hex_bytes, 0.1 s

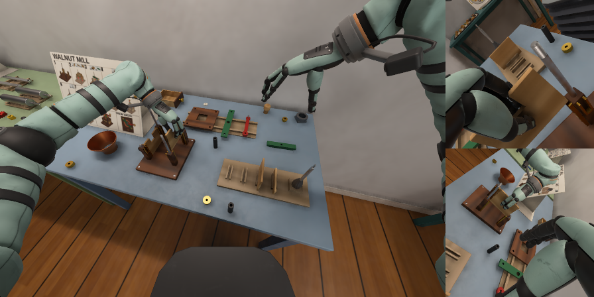R 142 197 275, 1 100 1, -91 0 41, 81, tips 13 -10 103, 18 89 104, 3 90 105. L -174 392 361, 2 99 -12, -93 7 35, 1, tips 14 -35 103, 19 -49 105, 3 -48 103. Base. Head 0 43. Camera 519, 0 80 60, 100 0 0

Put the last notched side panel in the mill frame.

8008008008008008000008008008008008008008008008008037FE8157FA7CF802FFF800800800800800800800800800800800800800800
